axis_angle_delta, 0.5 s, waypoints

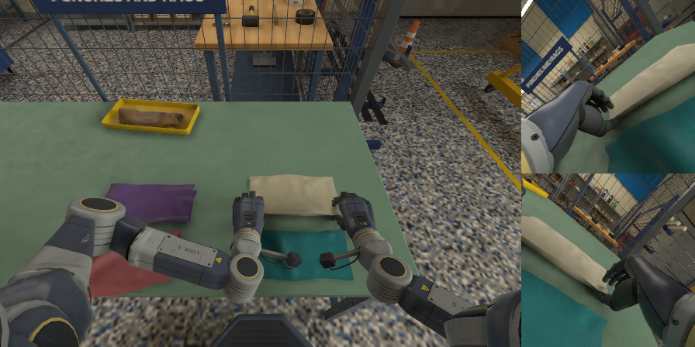R 424 -218 875, 53 0 -85, 84 5 53, 22, tips 15 28 125, 21 64 127, 3 65 126, -13 65 122, -29 68 110. L 425 12 876, 54 0 -84, -84 5 -53, 21, tips 15 -28 125, 21 -64 126, 4 -64 126, -13 -65 122, -28 -66 110. Base. Head 0 52. Camera 107 -1 1454, 61 0 -79, 0 -100 0

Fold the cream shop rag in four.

right position: 0.0 0.0 0.0; gripper: 3.4; thumb: 0.0 -0.7 0.1; index: 0.0 0.6 -0.1; middle: 0.1 0.5 0.0; ring: 0.1 0.6 -0.1; little: 0.1 0.5 -0.1
left gripper: 3.4; thumb: -0.1 0.7 -0.1; index: 0.0 -0.5 -0.1; middle: 0.0 -0.5 0.0; ring: 0.1 -0.5 -0.1; little: 0.0 -0.7 -0.1
base: 0.0 0.0 0.0
